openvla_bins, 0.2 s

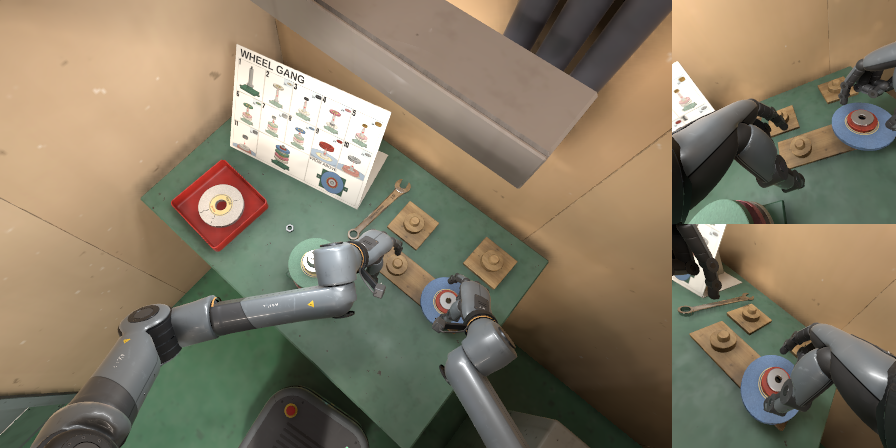R 264 174 965, -21 25 94, 41 -85 32, 48, tips 17 3 124, 27 90 125, 6 44 75, -13 40 67. L 109 91 955, 21 49 84, -54 78 -31, 48, tips 17 -2 124, 27 -90 125, 6 -44 75, -13 -40 67. Base. Camera 1076, -2 -34 -94

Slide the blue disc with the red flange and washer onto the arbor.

154 136 129 128 131 130 128 128 128 128 128 128 128 128 128 128 128 128 128 156 140 144 131 127 132 128 128 128 128 128 128 128 128 128 128 128 128 128 128 128 128
